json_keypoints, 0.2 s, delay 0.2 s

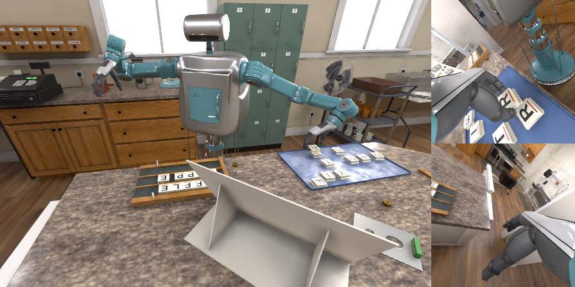R 421 -342 314, 0 0 -100, 100 0 0, 96, tips 15 -12 123, 21 106 124, 4 106 125. L 100 581 62, 1 2 -100, -50 86 1, 40, tips 15 -18 125, 21 -73 126, 4 -73 125. Base. Camera 1064 506 542, -80 -37 -48, -42 91 -1
{"right": {"points": [420.4, -342.4, 434.2, 362.7, -342.5, 314.1, 478.7, -342.4, 314.3], "thumb": [15.0, -12.0, 123.1], "index": [21.2, 105.6, 124.3], "middle": [4.1, 106.3, 125.3]}, "left": {"points": [99.8, 579.5, 181.8, 85.3, 607.1, 62.2, 115.5, 555.5, 61.5], "thumb": [15.5, -18.1, 124.5], "index": [20.7, -72.9, 125.5], "middle": [3.9, -72.9, 125.4]}, "base": [0.0, 0.0, 0.000]}

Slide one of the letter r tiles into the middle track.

{"right": {"points": [420.4, -342.4, 434.3, 362.7, -342.4, 314.1, 478.7, -342.3, 314.4]}, "left": {"points": [173.6, 492.0, 182.2, 165.0, 511.9, 62.1, 187.7, 474.0, 62.3], "thumb": [16.0, -27.7, 123.5], "index": [20.3, -67.6, 124.7], "middle": [4.0, -69.7, 124.5]}, "base": [0.0, 0.1, 0.000]}
